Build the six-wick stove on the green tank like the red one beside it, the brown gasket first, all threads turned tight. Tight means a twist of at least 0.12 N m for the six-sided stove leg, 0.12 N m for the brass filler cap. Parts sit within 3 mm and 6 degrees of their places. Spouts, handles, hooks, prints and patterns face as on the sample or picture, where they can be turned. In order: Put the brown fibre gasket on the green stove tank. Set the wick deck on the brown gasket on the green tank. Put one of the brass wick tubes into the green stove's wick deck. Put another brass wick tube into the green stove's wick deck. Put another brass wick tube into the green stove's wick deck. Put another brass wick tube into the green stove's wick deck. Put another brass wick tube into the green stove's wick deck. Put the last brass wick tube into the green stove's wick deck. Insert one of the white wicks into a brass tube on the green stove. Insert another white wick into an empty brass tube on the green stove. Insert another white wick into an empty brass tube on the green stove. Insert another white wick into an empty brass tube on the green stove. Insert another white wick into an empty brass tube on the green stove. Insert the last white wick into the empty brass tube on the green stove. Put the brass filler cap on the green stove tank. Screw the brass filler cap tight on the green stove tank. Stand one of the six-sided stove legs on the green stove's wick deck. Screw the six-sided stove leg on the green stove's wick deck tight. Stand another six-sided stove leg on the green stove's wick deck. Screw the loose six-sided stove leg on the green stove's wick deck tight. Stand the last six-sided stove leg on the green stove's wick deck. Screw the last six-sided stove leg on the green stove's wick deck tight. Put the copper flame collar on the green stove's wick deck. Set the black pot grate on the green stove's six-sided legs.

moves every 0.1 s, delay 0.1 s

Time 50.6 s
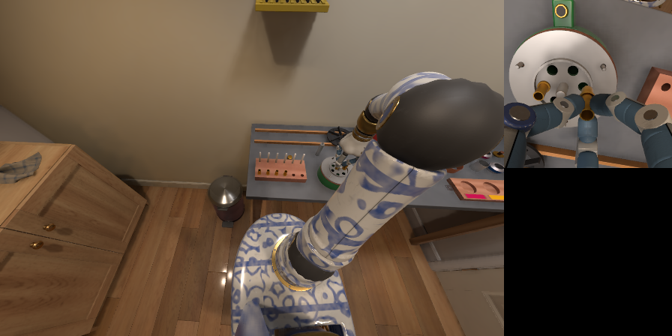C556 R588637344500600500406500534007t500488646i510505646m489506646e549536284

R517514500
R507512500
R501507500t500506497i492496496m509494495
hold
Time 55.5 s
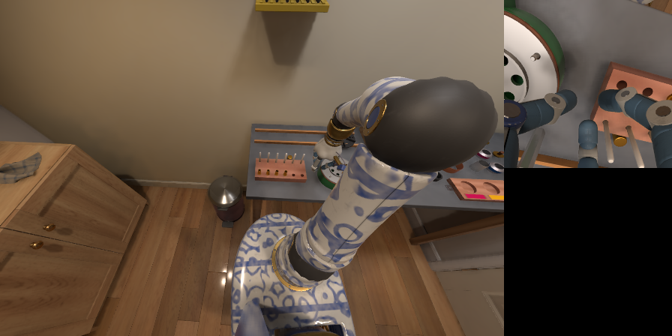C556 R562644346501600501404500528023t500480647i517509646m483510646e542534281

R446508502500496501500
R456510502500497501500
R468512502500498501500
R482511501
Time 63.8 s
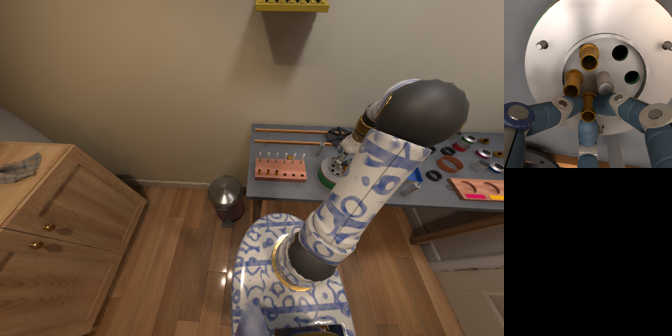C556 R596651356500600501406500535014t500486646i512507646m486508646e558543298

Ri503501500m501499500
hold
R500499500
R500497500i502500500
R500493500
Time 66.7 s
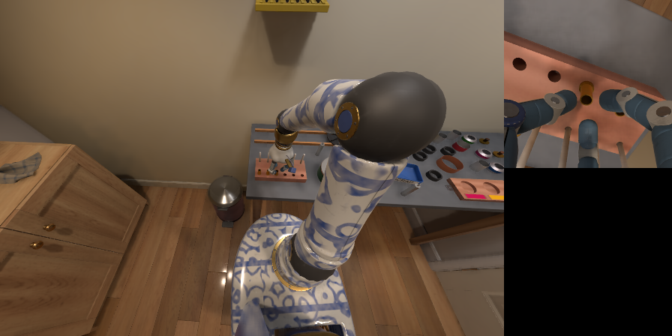C556 R525651347499600500402499520023t500480646i517510647m483510646e535535286

R502512499
R501510500
R501507500
R500503500
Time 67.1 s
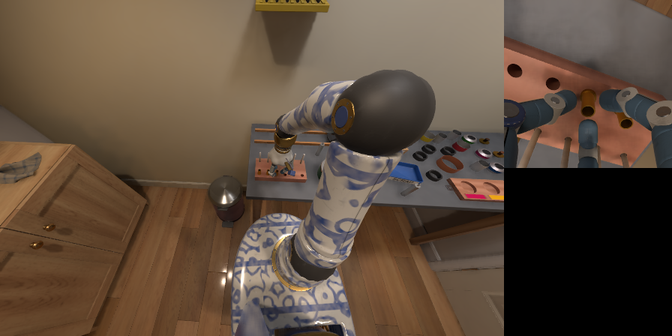C556 R526656347500600500402500520023t500480646i517510647m483510646e536536288

R500501500
hold
Rt500502500i498498500m501499500
Rt500504500i496497500m503498500
hold
Rt500504501i495498500m504498501
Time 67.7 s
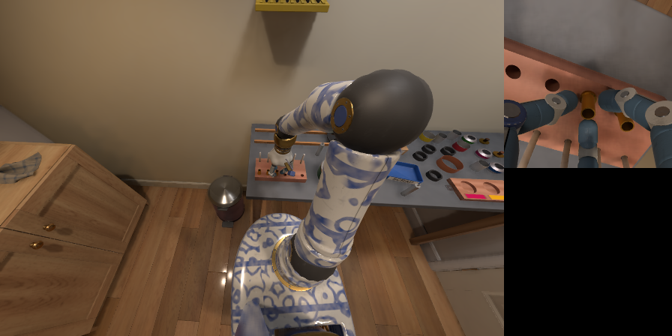C556 R526656347500600500402500520021t500482646i516509647m484509646e536536289

Rt500504501i495498500m504498501
Rt500504500i495498500m504498500
Rt500506500i495497500m505497500
Rt500504499i499499499m501499499
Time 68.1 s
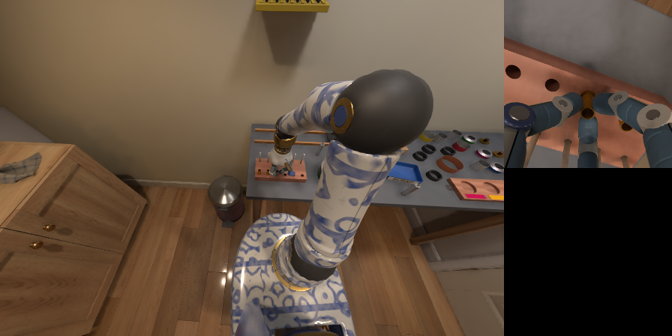C556 R526656347500600500402500520011t500487647i511507647m488507647e536536289

Rt500504498i494497497m507496497
Rt500507495i489494493m512493492
Rt500510494i485491491m516491490
Ri486492491
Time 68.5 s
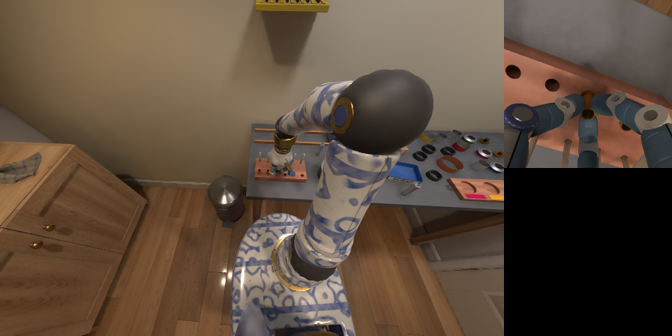C556 R526656347500600500402500520008t500488647i510506647m489507647e536536289

Ri486493492
Ri486494492
hold
R500499500m514492491
R500495500
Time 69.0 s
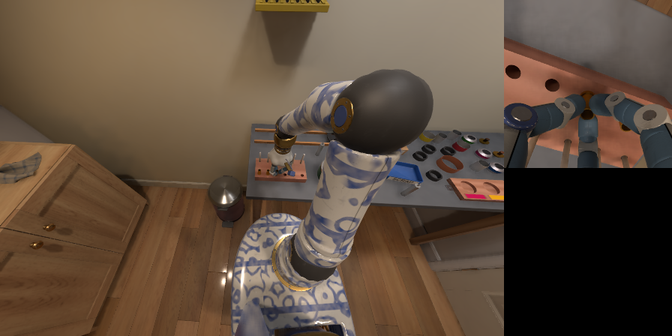C556 R526656347500600500402500520007t500489646i509505646m489506647e536536289

R501490500
R502485499
R506481499
R517480499500501500500
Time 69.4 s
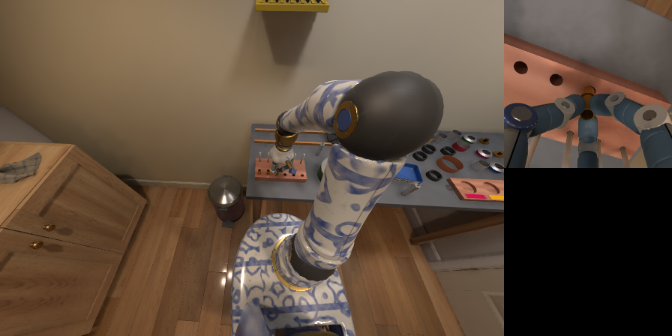C556 R526652347500600500402500520007t500489646i509505646m489506646e536535286

R530482498500503500500
R544485497500504500500i486495492
R553487497500504500500
R558488497500504500500
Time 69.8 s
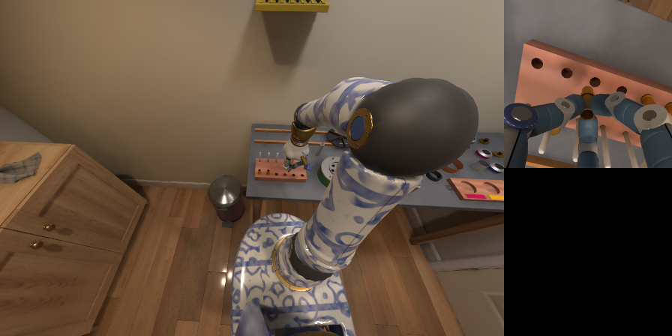C556 R541644346500600501403500524007t500489646i509505646m489506646e537533280

R560490497500504499500
R561490496500504499500
R561491496499504499500
R559494496499504499500
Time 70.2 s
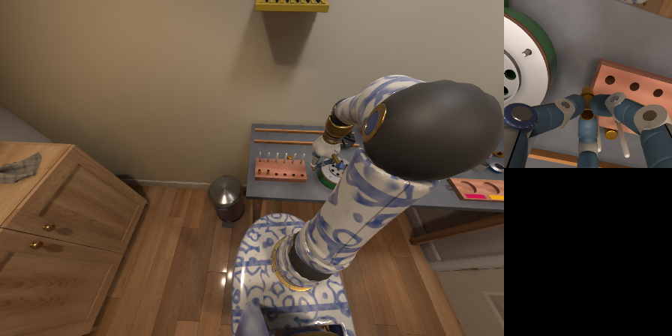C556 R566640344499600501405499530007t500489646i509505646m489506646e541533279

R555497497500504499500
R545503497500503499500
R534509498500502499500
R519512499
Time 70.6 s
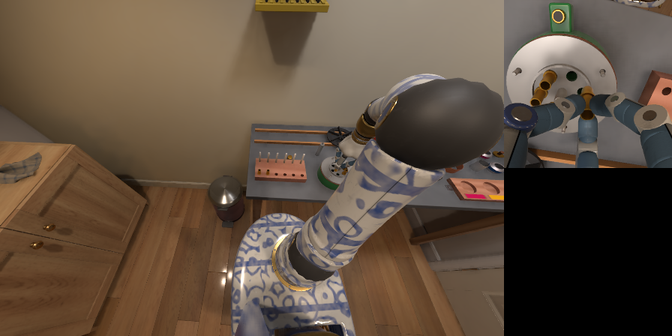C556 R587640343499600500406499534007t500489646i509505646m489506646e548535283

R508511500500501499500
R502506500
hold
hold
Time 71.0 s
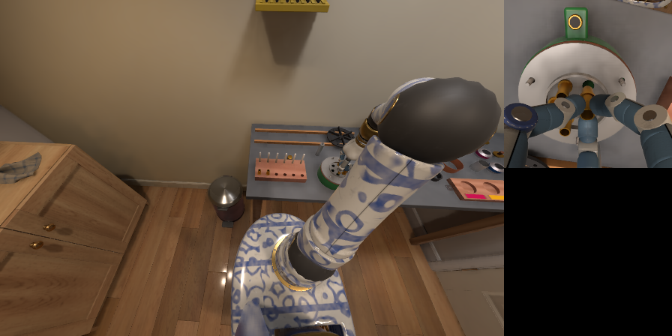C556 R591644343500600500407500536007t500489646i509505646m489506646e551537286

Ri486496492
R499500500
R499502499501500500500
R499504499
R500505499
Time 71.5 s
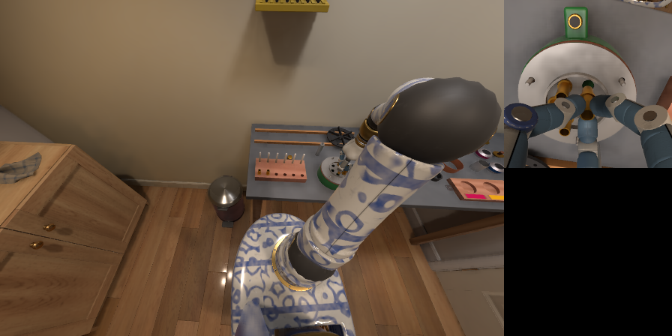C556 R590644343500600501407500536007t500489646i508506646m489506647e551537286

R500506499
R500506499
R500506500
R500505500
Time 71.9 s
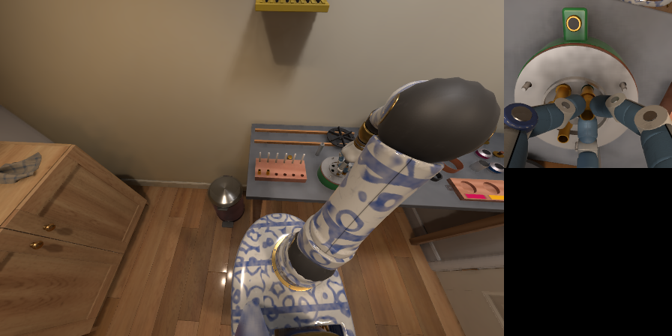C556 R590646343500600501407500536007t500489646i508506646m488506647e551537287

R500505500
R500505500501500500500
R500505500
R500505500
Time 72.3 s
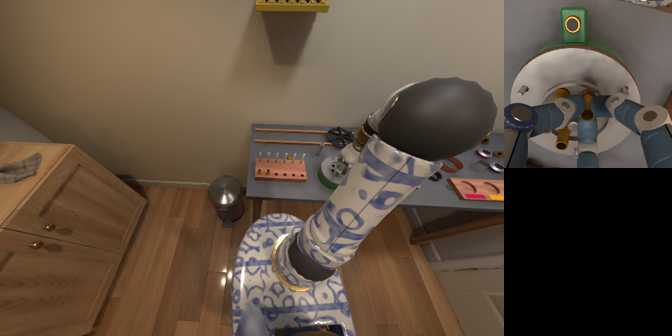C556 R590649343500600501407500536007t500489646i508506646m488506647e552537288

R500505500
R500504500
R499502500
R500500500
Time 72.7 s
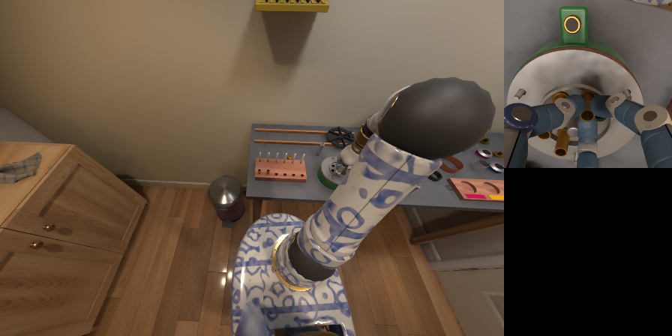C556 R591651343500600502407500536007t500489646i508506646m488506646e553538289

hold
R500500500
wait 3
Rt499506497i491496495m511495494
Rt500502500i497499499m503498499
Rt500499500i501500500m499500500
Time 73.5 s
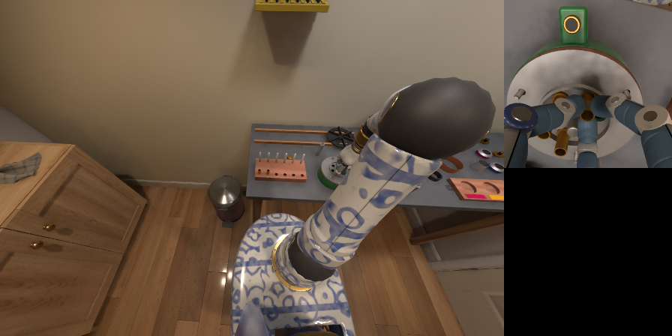C556 R590650343500600502407500536007t500489646i508506646m488506646e552538289

Rt500499500i501501500m499500500
Rt500498499i501501499m499501499
Rt500498500i502501500m498501500
Rt500496500i503502500m497502500
Rt500497500
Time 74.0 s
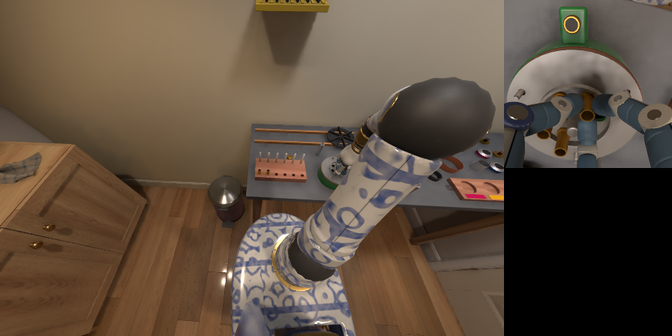C556 R590650343500600502407500536013t500486646i511507646m486508647e552538289

Ri503502500m499501500
Rt500498500i503501500
hold
R500498500
R500495500
